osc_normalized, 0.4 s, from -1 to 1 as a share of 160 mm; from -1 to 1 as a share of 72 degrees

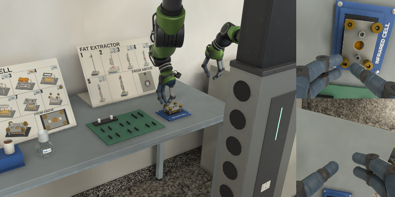R 389 -290 142, 0 0 -100, -95 -32 0, 20, tips 0 -19 146, 12 18 146, -12 18 146. L 398 -14 62, 1 1 -100, -100 -3 -1, 11, tips 0 15 145, 12 -13 146, -12 -13 146. Base. Camera -678 854 681, 75 -53 -40, -57 -82 2

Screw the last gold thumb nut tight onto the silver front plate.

[-0.001, 0.002, 0.001, 0.000, 0.000, 0.000, 0.68, 0.000, 0.000, 0.000, 0.000, 0.000, 0.000, 0.000, 0.000, 0.000, 0.008, -0.013, 0.000, 0.004, 0.004, 0.677, 0.82, 0.000, 0.000, 0.000, 0.000, 0.000, 0.000, 0.000, 0.000, 0.000, 0.000, 0.000, 0.000]
